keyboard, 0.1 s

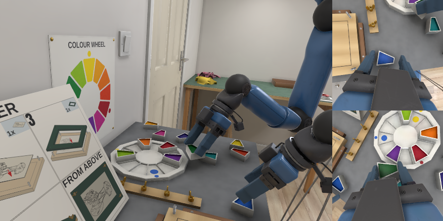R 108 312 646, -52 82 -23, -41 0 91, 55. L 217 324 476, -49 82 30, 52 0 85, 70. Base. Camera 1182, 2 30 95, 100 -7 0

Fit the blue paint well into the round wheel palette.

R> a11 f1 s1 e4 x11
